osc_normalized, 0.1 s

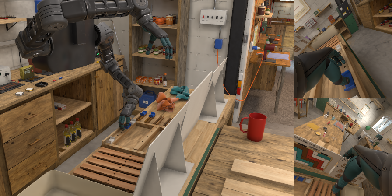R 592 9 590, 0 0 -100, 100 0 0, 96, tips 15 -12 123, 21 106 124, 4 106 125, -13 107 122. L 240 198 68, 2 -8 -100, -21 97 -8, 48, tips 15 -15 124, 24 -78 125, 6 -79 125, -10 -40 66. Base. Camera 1283 -1052 866, -54 76 -35, 81 58 2

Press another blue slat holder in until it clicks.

[0.000, 0.000, 0.000, 0.000, 0.000, 0.000, -1.00, 0.000, 0.000, 0.000, 0.000, 0.000, 0.000, 0.000, 0.000, 0.000, 0.000, 0.000, 0.000, 0.004, 0.002, 0.048, 0.000, 0.000, 0.000, -0.07, 0.000, 0.000, 0.000, 0.000, 0.000, 0.000, 0.000, 0.000, 0.000, 0.000, 0.000, 0.000, 0.000, 0.000, 0.000]
